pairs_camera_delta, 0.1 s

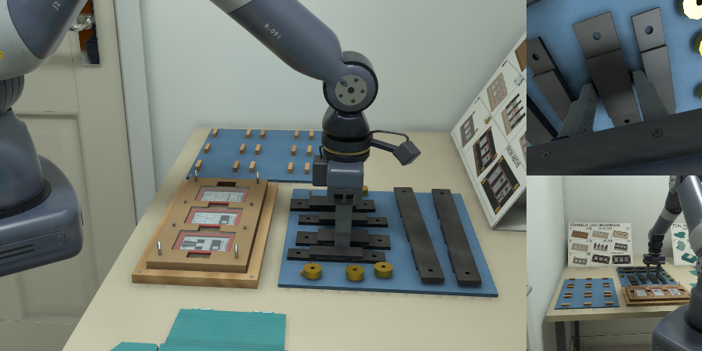R 115 82 969, 1 91 40, -13 40 -91, 42. Base. Camera 480, -2 -92 -40

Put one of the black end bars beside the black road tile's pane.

position x=+0 y=+1 z=+0 rotation rx=+0.0 ry=-0.5 rz=-0.2 grip=-11 | base forward=+0 left=+0 turn_left=+0.0
